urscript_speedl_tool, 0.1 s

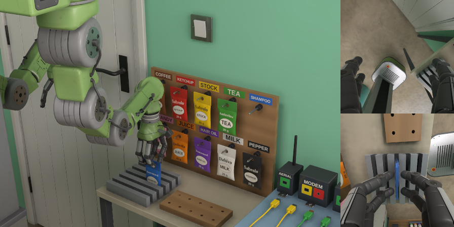R -85 891 1612, 0 100 0, -62 0 -78, 13, tips 18 -14 146, 18 15 147, -18 14 146, -18 -14 146. L -398 745 1802, 0 100 0, 99 0 11, 126, tips 18 74 147, 18 -74 147, -18 -74 147, -18 74 147. Base. Camera 1011, -1 41 91, 100 3 0

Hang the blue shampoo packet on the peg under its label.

speedl(in_tool([0.000, 0.000, 0.000, 0.00, 0.00, 0.00]), a=5) # right
rq_move(235) # right
set_thumb([0.000, 0.020, 0.000]) # right
set_index([0.000, -0.025, 0.000]) # right
set_middle([0.000, -0.021, 0.000]) # right
set_ring([0.000, 0.021, 0.000]) # right
speedl(in_tool([0.000, 0.000, 0.000, 0.00, 0.00, 0.00]), a=5) # left
rq_move(0) # left
set_thumb([0.000, 0.000, 0.000]) # left
set_index([0.000, 0.000, 0.000]) # left
set_middle([0.000, 0.000, 0.000]) # left
set_ring([0.000, 0.000, 0.000]) # left
set_base([0.000, 0.000, 0.00])
